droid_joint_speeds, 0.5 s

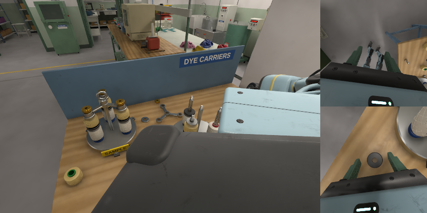R joints 104 130 -121 74 -59 84 -159, -54 -664 54, 0 50 -86, 100 2 1, 78. L joints 126 56 -81 120 -73 104 -96, 398 253 317, 0 1 -100, 31 -95 -1, 64. Torso joints 449. Base. Head -66 38. Camera 124 -79 576, 32 -72 -61, -91 -41 0

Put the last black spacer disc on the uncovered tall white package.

[0.14, -0.07, -0.21, -0.11, 0.00, -0.09, -0.05, 0.29, 0.00, 0.00, 0.00, 0.00, 0.00, 0.00, 0.00, 0.42, 0.000, 0.000, 0.000, 0.000, 0.00, 0.00]
